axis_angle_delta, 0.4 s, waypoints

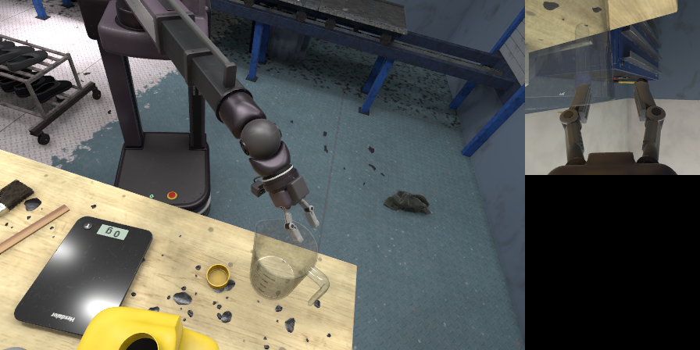R 854 389 142, 63 47 -62, -62 79 -3, 40. Camera 1121 190 629, -63 20 -75, 14 98 15

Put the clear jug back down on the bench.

position: -1.7 -1.3 2.5; rotation: 0.62 -0.78 0.00 8.7
